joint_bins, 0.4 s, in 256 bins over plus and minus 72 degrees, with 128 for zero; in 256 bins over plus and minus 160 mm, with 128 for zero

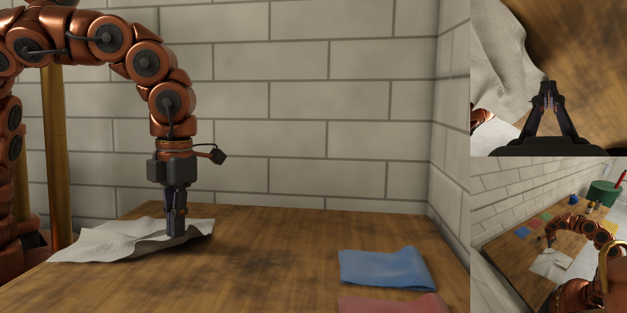R joints -62 4 20 20 -38 28 -44, 423 289 56, -2 0 -100, 99 15 -2, 2. Torso joints 445. Camera 1121 -24 297, -84 52 -15, 53 85 0

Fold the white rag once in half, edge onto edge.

124 136 131 118 131 130 105 0 128
